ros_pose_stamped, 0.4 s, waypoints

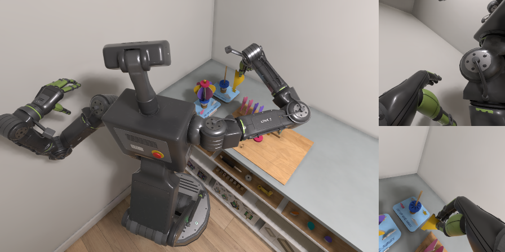R 521 -247 250, 6 13 -99, 100 -8 5, 0, tips 15 39 125, 24 54 126, 6 55 125, -10 41 62, -21 39 57. L 9 343 373, 69 14 -71, -73 17 -66, 96, tips 15 12 123, 21 -106 124, 4 -106 125, -13 -107 122, -28 -104 102. Base. Camera -345 -292 879, 57 23 -79, 33 -94 -4
right_pose: {position: {x: 0.5212, y: -0.2469, z: 0.2502}, orientation: {x: -0.732, y: -0.678, z: -0.064, w: 0.027}}
right_gripper: {position: 0.0000}
right_thumb: {thumb_x: 0.0153, thumb_y: 0.0394, thumb_z: 0.1250}
right_index: {index_x: 0.0237, index_y: 0.0536, index_z: 0.1262}
right_middle: {middle_x: 0.0057, middle_y: 0.0549, middle_z: 0.1253}
right_ring: {ring_x: -0.0097, ring_y: 0.0411, ring_z: 0.0623}
right_little: {little_x: -0.0209, little_y: 0.0391, little_z: 0.0568}
left_pose: {position: {x: 0.0093, y: 0.3432, z: 0.3735}, orientation: {x: -0.615, y: 0.692, z: -0.188, w: 0.328}}
left_gripper: {position: 0.0960}
left_thumb: {thumb_x: 0.0150, thumb_y: 0.0120, thumb_z: 0.1231}
left_index: {index_x: 0.0211, index_y: -0.1057, index_z: 0.1242}
left_middle: {middle_x: 0.0040, middle_y: -0.1062, middle_z: 0.1253}
left_ring: {ring_x: -0.0125, ring_y: -0.1069, ring_z: 0.1215}
left_little: {little_x: -0.0281, little_y: -0.1044, little_z: 0.1022}
base: {forward: 0.0000, left: 0.0000, turn_left: 0.000}

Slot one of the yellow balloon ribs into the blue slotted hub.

right_pose: {position: {x: 0.5861, y: -0.2290, z: 0.2180}, orientation: {x: -0.826, y: -0.559, z: -0.064, w: 0.009}}
right_thumb: {thumb_x: 0.0168, thumb_y: 0.0446, thumb_z: 0.1236}
right_index: {index_x: 0.0235, index_y: 0.0511, index_z: 0.1253}
right_middle: {middle_x: 0.0056, middle_y: 0.0526, middle_z: 0.1243}
right_ring: {ring_x: -0.0098, ring_y: 0.0404, ring_z: 0.0629}
right_little: {little_x: -0.0210, little_y: 0.0391, little_z: 0.0574}
left_pose: {position: {x: 0.0096, y: 0.3430, z: 0.3735}, orientation: {x: -0.615, y: 0.692, z: -0.188, w: 0.328}}
